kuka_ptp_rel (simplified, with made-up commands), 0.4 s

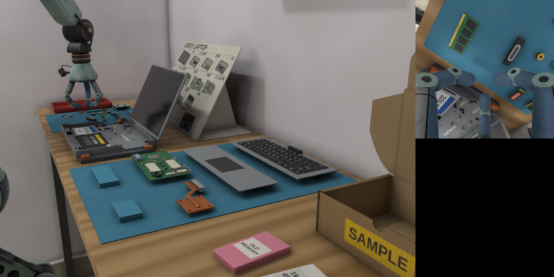R joints -35 11 119 -10 41 32, 313 226 62, 0 -1 -100, 99 17 0, 31, tips 0 -24 133, 20 12 132, -20 12 132. Torso joints 210. Base. Camera 99 -1183 345, 41 87 -28, 90 -43 -2

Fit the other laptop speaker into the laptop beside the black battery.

PTP_REL {A1 -1.03, A2 3.78, A3 -4.26, A4 0.23, A5 0.86, A6 -0.96}
GRIP(31.9)
